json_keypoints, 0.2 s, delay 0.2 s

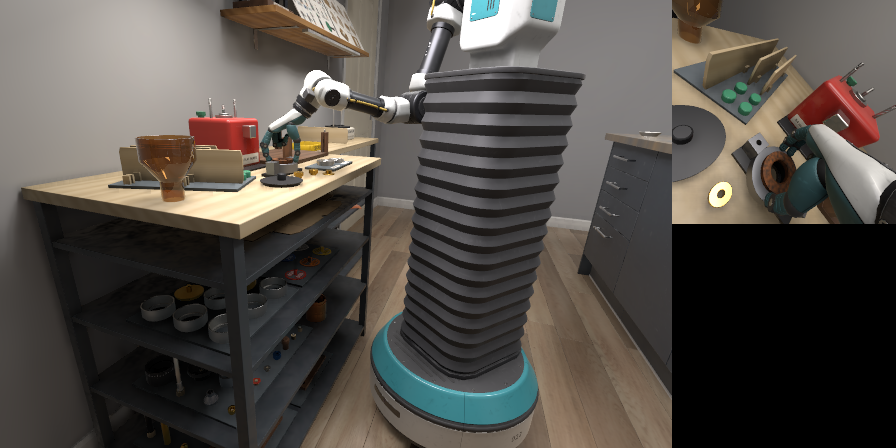R 518 -263 886, 0 -1 -100, 87 -50 0, 62, tips 15 8 125, 24 85 126, 6 85 125, -10 40 66, -22 39 60. Base. Camera 855 688 1025, -45 -83 -32, -88 47 2
{"arm": {"points": [517.8, -262.6, 1006.4, 482.1, -242.9, 886.3, 553.5, -283.7, 886.5], "thumb": [15.2, 8.2, 124.6], "index": [23.7, 85.4, 125.6], "middle": [6.5, 85.4, 125.2], "ring": [-9.7, 40.2, 65.8], "little": [-21.5, 38.6, 60.0]}, "base": [0.0, 0.0, 0.000]}

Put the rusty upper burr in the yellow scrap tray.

{"arm": {"points": [517.6, -262.6, 1005.3, 491.7, -248.4, 885.2, 543.2, -277.8, 885.3], "thumb": [15.2, 19.2, 124.6], "index": [23.7, 73.0, 125.6], "middle": [6.6, 73.7, 125.2], "ring": [-9.8, 40.2, 65.3], "little": [-21.3, 38.6, 60.0]}, "base": [-0.1, 0.0, 0.000]}
